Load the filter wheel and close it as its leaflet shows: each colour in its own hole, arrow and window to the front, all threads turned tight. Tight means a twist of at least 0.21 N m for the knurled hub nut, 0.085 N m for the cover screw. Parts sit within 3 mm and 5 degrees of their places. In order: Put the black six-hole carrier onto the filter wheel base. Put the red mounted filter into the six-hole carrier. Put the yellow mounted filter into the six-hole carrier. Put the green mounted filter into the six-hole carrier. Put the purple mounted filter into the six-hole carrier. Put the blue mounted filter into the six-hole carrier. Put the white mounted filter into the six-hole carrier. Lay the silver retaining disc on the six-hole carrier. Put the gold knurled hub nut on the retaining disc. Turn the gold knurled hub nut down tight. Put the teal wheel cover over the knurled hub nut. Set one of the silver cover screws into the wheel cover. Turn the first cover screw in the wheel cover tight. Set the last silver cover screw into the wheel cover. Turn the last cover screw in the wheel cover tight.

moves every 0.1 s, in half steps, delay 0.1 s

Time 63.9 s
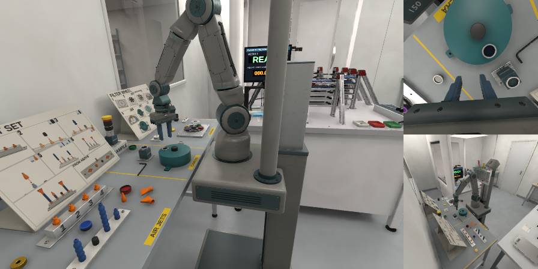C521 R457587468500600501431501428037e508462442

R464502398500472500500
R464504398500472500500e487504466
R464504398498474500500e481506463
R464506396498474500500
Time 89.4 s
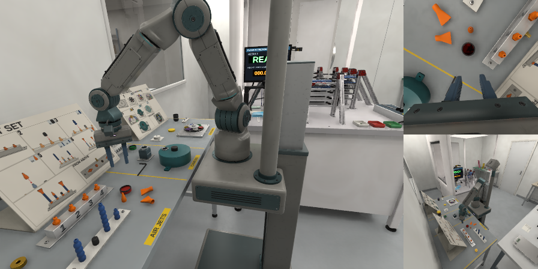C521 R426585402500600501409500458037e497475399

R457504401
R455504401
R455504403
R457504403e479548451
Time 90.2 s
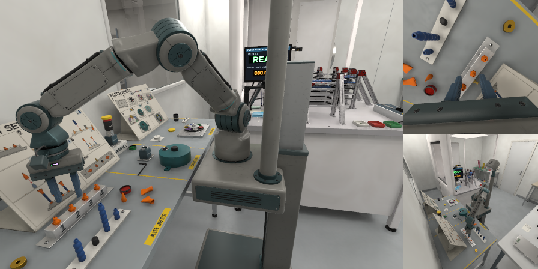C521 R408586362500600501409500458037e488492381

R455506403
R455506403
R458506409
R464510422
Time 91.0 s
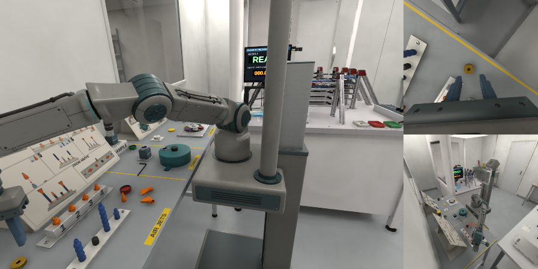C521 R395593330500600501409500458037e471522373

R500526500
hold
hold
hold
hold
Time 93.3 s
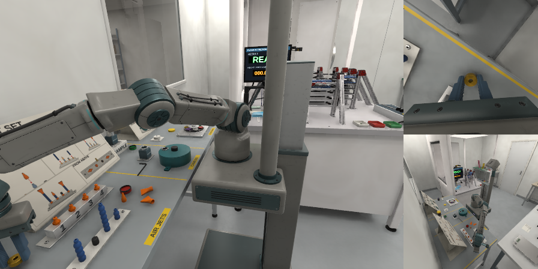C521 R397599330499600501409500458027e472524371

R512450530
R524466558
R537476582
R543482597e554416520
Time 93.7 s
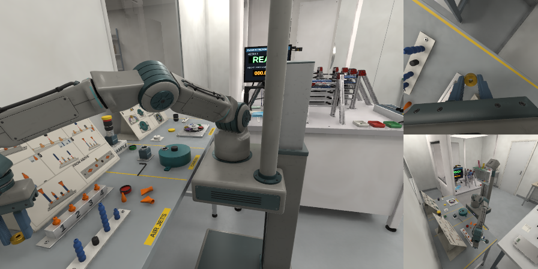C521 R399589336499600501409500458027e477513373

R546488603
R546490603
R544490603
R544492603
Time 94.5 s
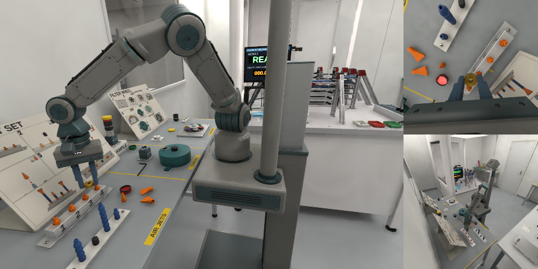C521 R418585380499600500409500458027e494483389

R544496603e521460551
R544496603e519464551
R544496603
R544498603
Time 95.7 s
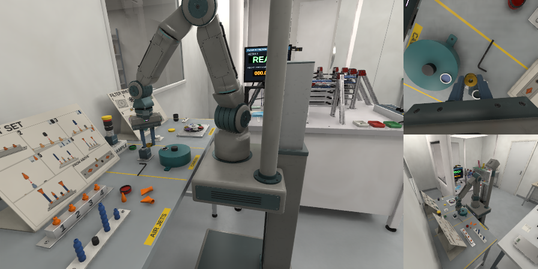C521 R446584447499600500409500458027e505464423

R546500603
R544502603
R544502603
R544502603
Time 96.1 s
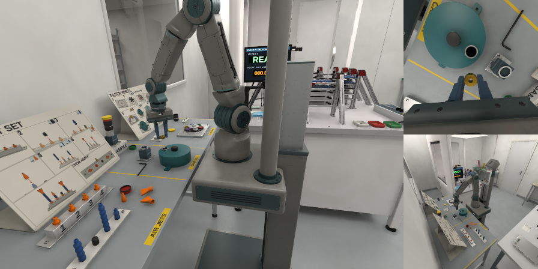C521 R457584472499600500409500458027e505463434

R544502603e470508528
R544504603e461512531
R544504603
R544504603
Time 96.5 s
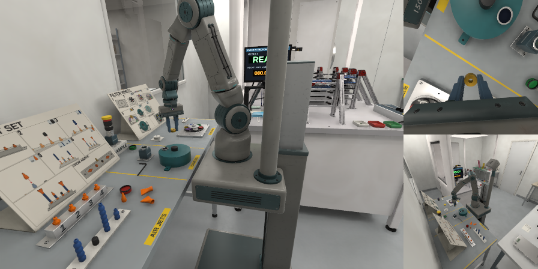C521 R466585494500600501409500458027e498465441

R545504601
R544504603500500500500
R546506603
R545508601
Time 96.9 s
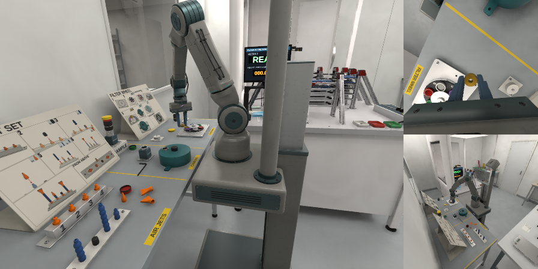C521 R474586513500600501409500458027e492468451

R543508599e470532569
R541510595
R532512573
R523510550
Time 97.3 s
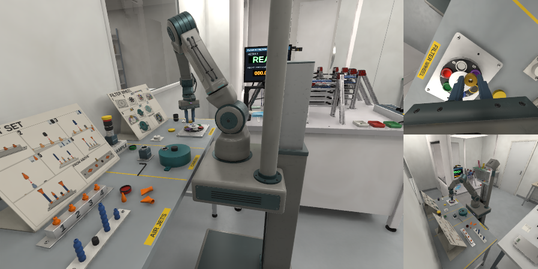C521 R483588535500600500409500458027e486475466

R511506524
hold
hold
hold
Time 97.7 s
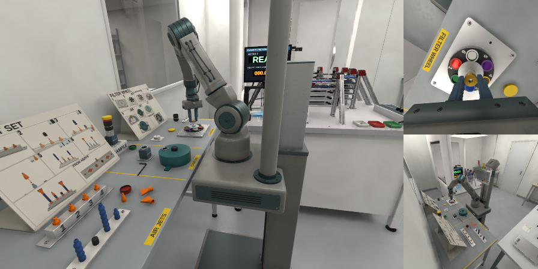C521 R486589542500600501409500458027e485477472

R500498500
hold
R500498500
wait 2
R500508500
R500516500
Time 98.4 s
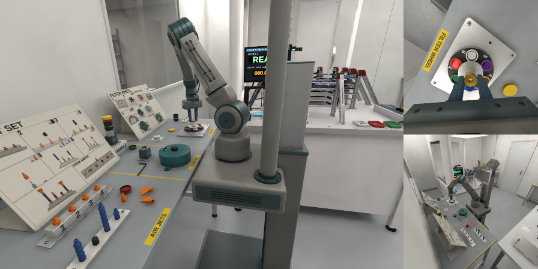C521 R486589542500600501409500458027e485477472

R500518498
R500512498
R500506500
hold
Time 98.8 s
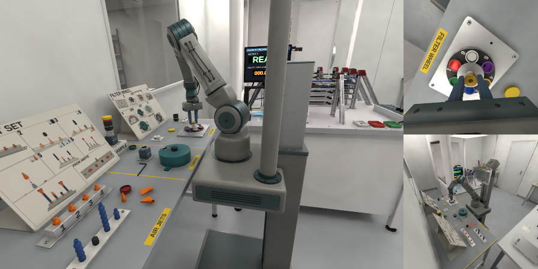C521 R486592542500600501409500458027e485478473

hold
hold
R500500500500500500510
R500500500500500500504
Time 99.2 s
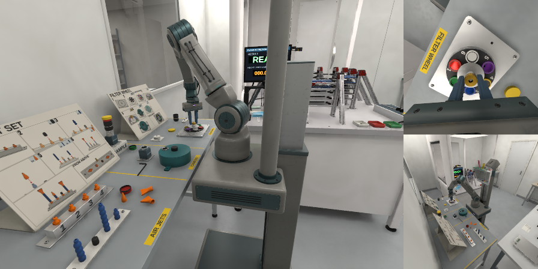C521 R486592542500600501409500458028e484478473

R503502492
R509506481
R511506479
R511504491
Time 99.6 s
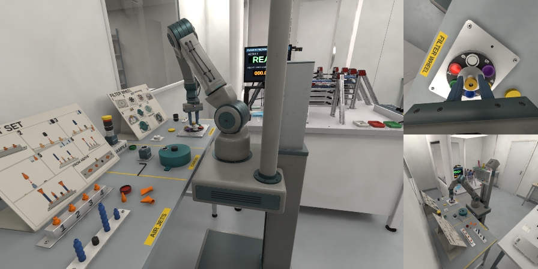C521 R488593539500600501409500458030e485478472

R504502517
R488500543
R478500545
R477500523
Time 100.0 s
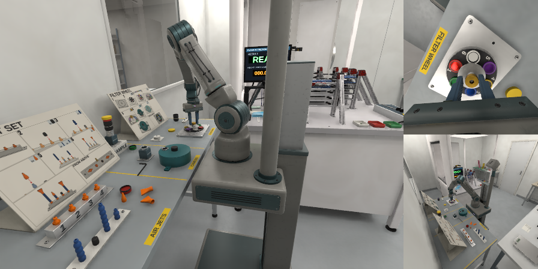C521 R486594543500600501410500457031e484479475

R488500486
R506500454
R521500452e512480471
R522498475
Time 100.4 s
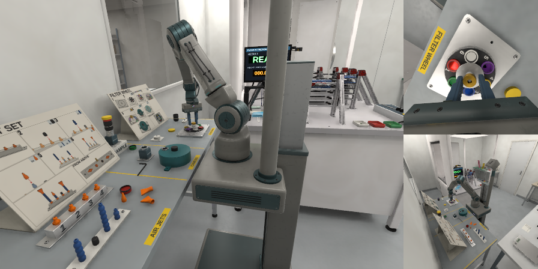C521 R487594540500600501409501458031e484479473

R509498511
R492500545
R478500545
R477500521
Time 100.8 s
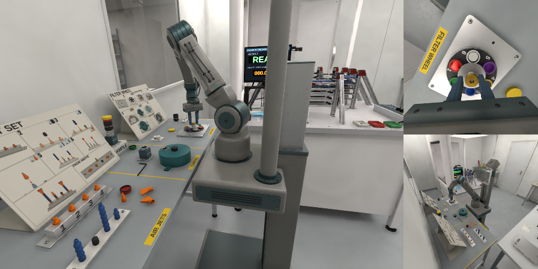C521 R485593544500600501410500457030e483480475

R490500484
R508500457
R520500454
R522500475
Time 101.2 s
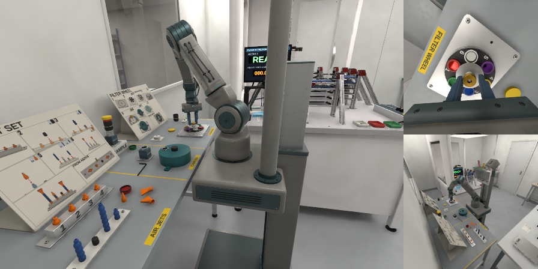C521 R487594539500600501409500458031e485478472

R511500512
R492500543
R480500546
R477500521
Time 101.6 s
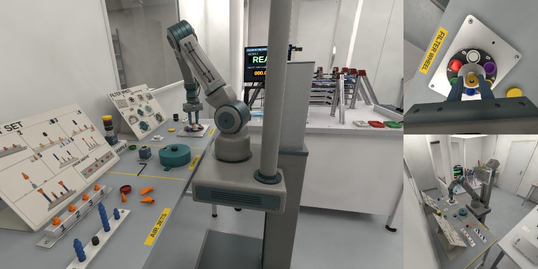C521 R486594543500600501410500457031e484479474

R488500486
R506500454
R521500452
R522500475
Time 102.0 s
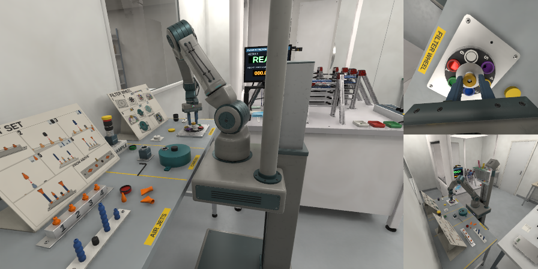C521 R486594540500600501409501458032e484479473

R511500512e497506510
R492500545
R478500545
R477500521
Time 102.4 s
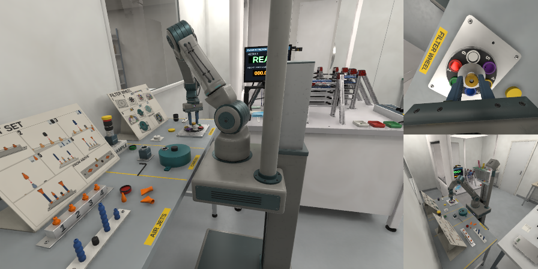C521 R486594543500600501410500457031e484479474

R488500484
R508500457
R521500452
R522500475
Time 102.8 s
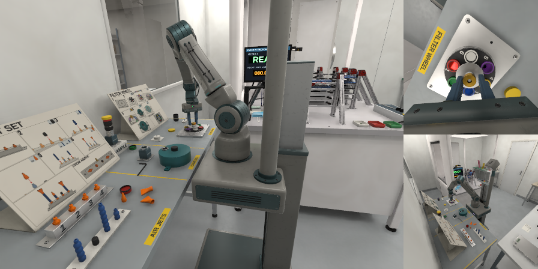C521 R487594539500600501409500458031e485478472

R511500512
R492500545
R480500546
R477500521
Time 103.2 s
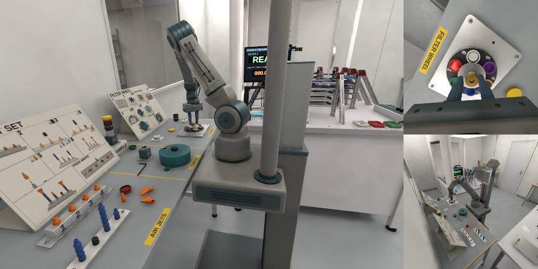C521 R486594545500600501410500457030e483480476

R488500484
R506498454
R521500452
R522500475
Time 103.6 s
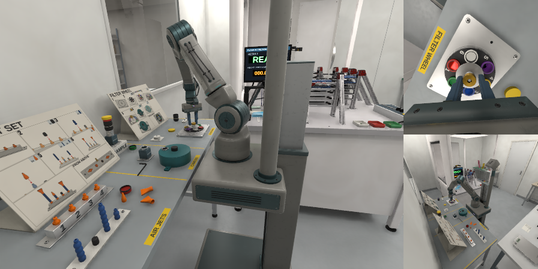C521 R487594540500600502409501458032e484479473

R511500512e497506510
R492500543
R480500546
R477500521
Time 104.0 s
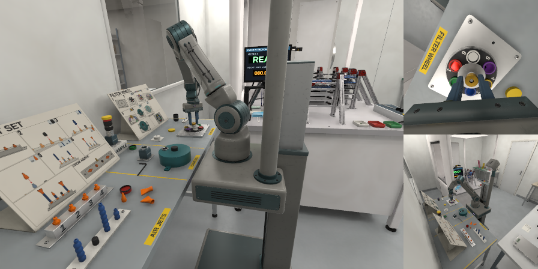C521 R486594543500600501410500457031e484479474

R488500484
R506498454
R521498452
R522498475
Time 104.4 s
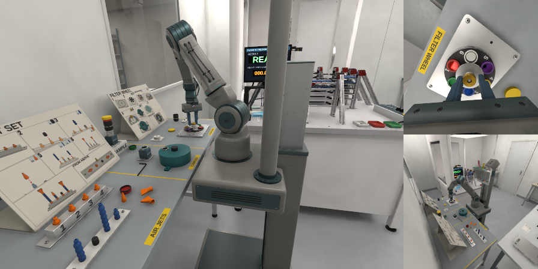C521 R487594540500600501409501458032e483479473

R511500512
R492500543
R478500543
R477500523
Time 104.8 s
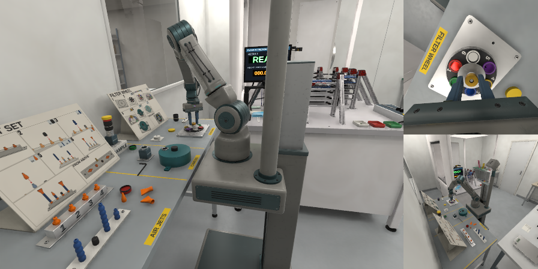C521 R486594543500600501410500457031e484479474

R488500486
R508500455
R515500450
R506500469
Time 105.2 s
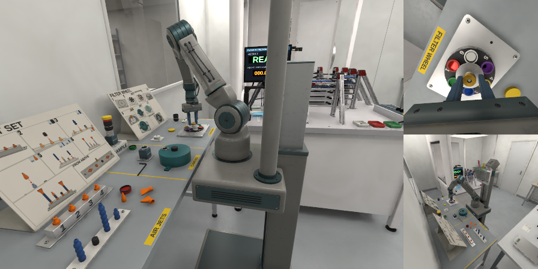C521 R487594540500600501409501458032e484479473

R496500487
hold
hold
hold
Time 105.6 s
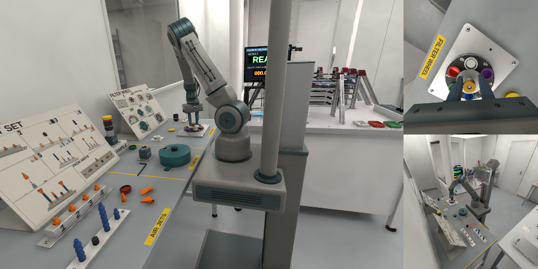C521 R487594538500600501409501458032e485477471

hold
R506500503
R512500512e501504510
R503500535e491516523
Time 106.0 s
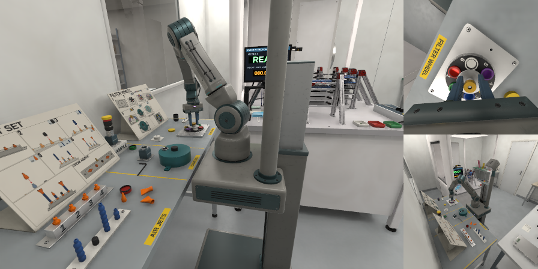C521 R488594539500600501409500458030e485478472

R485498550e482524528
R477500535
R481500505
R498498469
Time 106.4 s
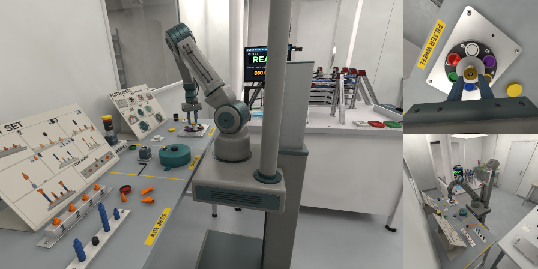C521 R485594545500600501409500458030e482481476

R517498452
R523500463
R519500493
R502500531
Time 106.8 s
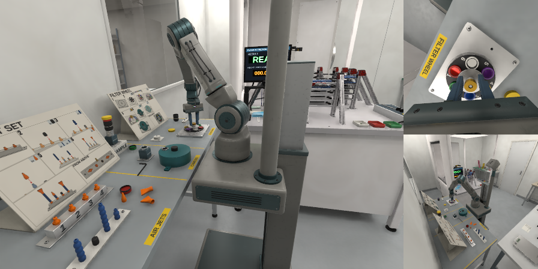C521 R488594539500600501409500458030e485478472

R483500548
R479500535
R481500505
R496500469
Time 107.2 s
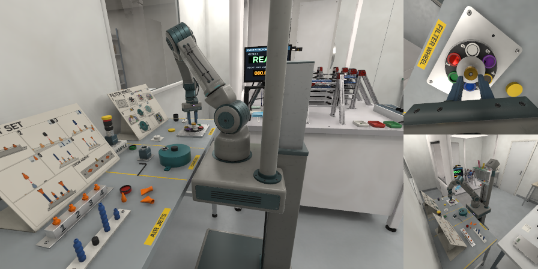C521 R485594545500600501409500458030e483481476

R515500452
R523500463
R519498493
R502500531
